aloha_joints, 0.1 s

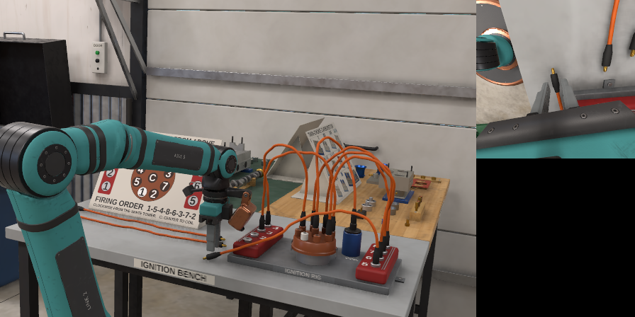R joints 6 -23 125 0 77 72, 417 -39 45, 0 1 -100, 98 19 0, 24. Base. Camera -795 -722 539, 87 45 -18, 46 -88 5
[0.113, -0.394, 2.188, 0.008, 1.351, 1.262, 0.22, 0.000, 0.000, 0.000]

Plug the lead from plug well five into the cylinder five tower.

[0.113, -0.391, 2.225, 0.005, 1.309, 1.255, 0.22, 0.000, 0.000, 0.000]
